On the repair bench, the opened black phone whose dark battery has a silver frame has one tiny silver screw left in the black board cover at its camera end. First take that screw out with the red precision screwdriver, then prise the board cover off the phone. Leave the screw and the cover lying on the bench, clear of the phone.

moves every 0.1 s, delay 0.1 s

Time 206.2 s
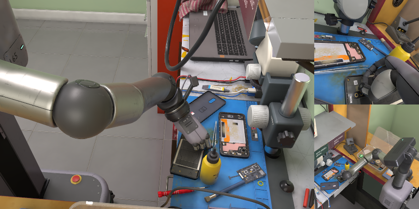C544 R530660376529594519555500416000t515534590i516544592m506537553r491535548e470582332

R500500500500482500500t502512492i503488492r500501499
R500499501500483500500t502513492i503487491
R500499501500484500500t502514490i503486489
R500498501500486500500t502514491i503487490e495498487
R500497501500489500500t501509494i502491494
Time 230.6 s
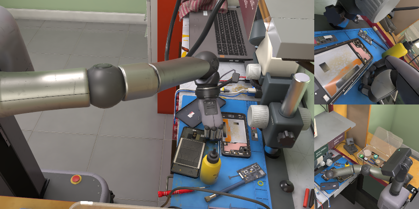C544 R539661384509600500505499400000t514534591i516544592m506537563r491534555e472600367

Rt501503498i501495498m500500497r500500497
hold
Rm500500497
Rm500500497r500500498
Rr500500498
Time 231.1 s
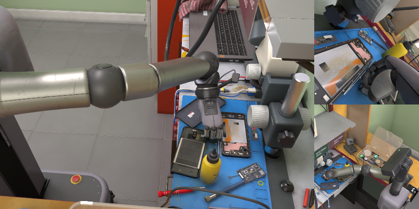C544 R539661384509600500505499400000t515534590i516543592m506537559r492534553e472600367

Rm500500497r500500498
Rr500500498
R499499501m500500498r500501498
R498494501m500501498
R496489502500499499500r500501499
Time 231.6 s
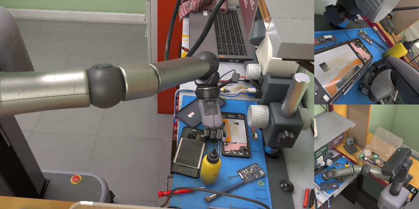C544 R539661384509600500506500400000t515534590i516543592m506537555r491535549e472600367

R493483501501499495500i501496497r500501499
R489481501501497490500
R487479500501497486500t500504498e503478460
R485480501502496484500
R484480501502496482500i500496498
